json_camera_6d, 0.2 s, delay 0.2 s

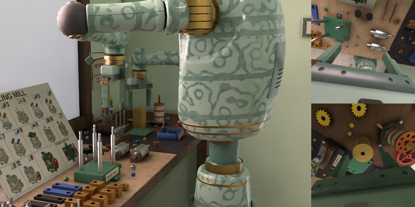R -72 3 2020, 0 98 19, 88 -9 46, 78. L -135 -8 1484, -2 98 18, 35 -17 92, 110. Base. Camera 491, 1 -98 -19
{"right": {"position": [-0.072, 0.003, 2.020], "rotation": [-0.469, -0.163, 0.868, 0.883, -0.089, 0.460], "gripper": 0.078}, "left": {"position": [-0.135, -0.008, 1.484], "rotation": [-0.935, -0.079, 0.346, 0.355, -0.165, 0.920], "gripper": 0.110}, "base": [0.000, 0.000, 0.000]}

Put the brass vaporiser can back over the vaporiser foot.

{"right": {"position": [-0.072, 0.041, 2.027], "rotation": [-0.466, -0.164, 0.869, 0.885, -0.088, 0.458], "gripper": 0.078}, "left": {"position": [-0.135, -0.009, 1.484], "rotation": [-0.935, -0.079, 0.346, 0.355, -0.165, 0.920], "gripper": 0.110}, "base": [0.000, 0.000, 0.000]}
